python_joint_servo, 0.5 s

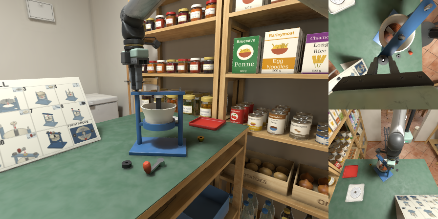R joints 25 44 15 62 -11 75 -89, 657 -195 236, 0 0 -100, -98 21 0, 29. Torso joints 578. Base. Camera 166 212 292, 65 -73 -22, -75 -66 -2
arm.servo_j([0.444, 0.775, 0.268, 1.075, -0.193, 1.313, -1.562])
arm.gripper.move(0.029)
torso.move(0.578)
base.move(0.000, 0.000, 0.000)

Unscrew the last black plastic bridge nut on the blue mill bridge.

arm.servo_j([0.538, 0.800, 0.458, 1.075, -0.332, 1.332, -2.449])
arm.gripper.move(0.000)
